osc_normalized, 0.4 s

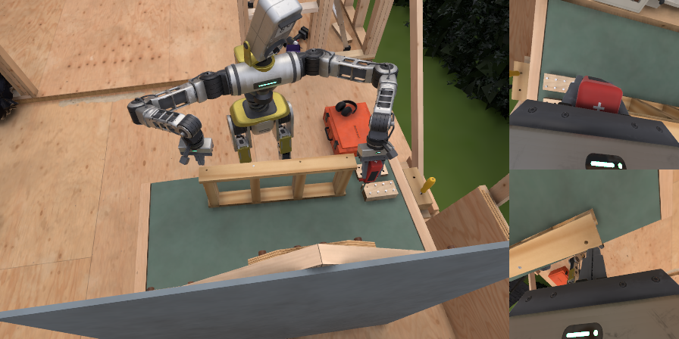R 360 -334 300, 0 0 -100, -34 -94 0, 0. L 583 250 280, 39 -8 -92, -18 -98 1, 42. Base. Camera 1061 -282 1317, -51 11 -85, 27 96 -4

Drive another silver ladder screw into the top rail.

[0.000, 0.000, 0.000, 0.000, 0.000, 0.000, 0.91, -0.048, 0.336, -0.198, 0.010, 0.031, 0.047, 0.64, 0.000, 0.000, 0.000]
